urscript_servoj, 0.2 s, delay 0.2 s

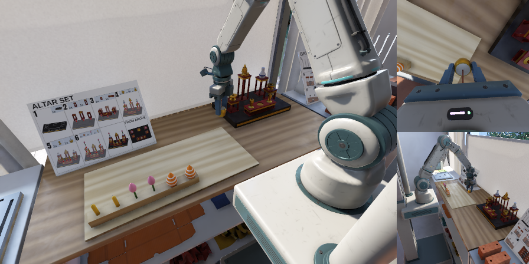R joints -8 30 -2 112 2 38 -26, 525 52 162, 0 0 -100, 51 -86 0, 41. Torso joints 518. Base. Camera -99 413 587, 74 -30 -60, -41 -91 -6
servoj([-0.1402, 0.5243, -0.0394, 1.9535, 0.0370, 0.6661, -0.4554])
rq_move(160)
set_torso([0.518])
set_base([0.000, 0.000, 0.0000])

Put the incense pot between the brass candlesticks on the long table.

servoj([0.0722, 0.5671, -0.0443, 1.8345, 0.0356, 0.7420, -0.6671])
rq_move(168)
set_base([0.000, 0.000, 0.0001])
